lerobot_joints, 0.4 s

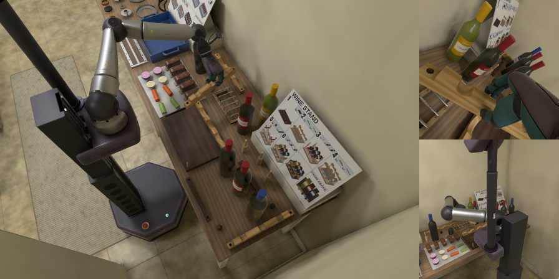R joints -62 80 -80 84 39 66 67, 575 67 233, -8 -7 -99, 23 -97 5, 19, tips 14 29 125, 25 63 126, 6 64 125, -10 43 56, -22 41 51. Torso joints 872. Base. Camera 165 -731 1255, 20 44 -87, 89 -45 -2
{"j1.pos": -61.9, "j2.pos": 79.7, "j3.pos": -79.6, "j4.pos": 83.6, "j5.pos": 39.3, "j6.pos": 65.9, "j7.pos": 66.6, "grip.pos": 20, "thumb_x.pos": 14.1, "thumb_y.pos": 29.2, "thumb_z.pos": 124.6, "index_x.pos": 24.6, "index_y.pos": 62.6, "index_z.pos": 125.7, "middle_x.pos": 6.0, "middle_y.pos": 64.2, "middle_z.pos": 125.1, "ring_x.pos": -9.9, "ring_y.pos": 43.3, "ring_z.pos": 55.8, "little_x.pos": -21.5, "little_y.pos": 41.4, "little_z.pos": 51.1, "t1.pos": 872.3, "forward.pos": 0.0, "left.pos": 0.0, "turn_left.pos": 0.0}

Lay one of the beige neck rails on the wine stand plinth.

{"j1.pos": -61.6, "j2.pos": 80.4, "j3.pos": -81.3, "j4.pos": 87.3, "j5.pos": 37.1, "j6.pos": 78.4, "j7.pos": 78.2, "grip.pos": 4, "thumb_x.pos": 15.9, "thumb_y.pos": 49.2, "thumb_z.pos": 118.6, "index_x.pos": 22.7, "index_y.pos": 52.3, "index_z.pos": 122.6, "middle_x.pos": 5.6, "middle_y.pos": 56.5, "middle_z.pos": 121.8, "ring_x.pos": -10.1, "ring_y.pos": 43.6, "ring_z.pos": 55.5, "little_x.pos": -20.8, "little_y.pos": 41.3, "little_z.pos": 51.3, "t1.pos": 872.4, "forward.pos": 0.0, "left.pos": -0.1, "turn_left.pos": 0.0}
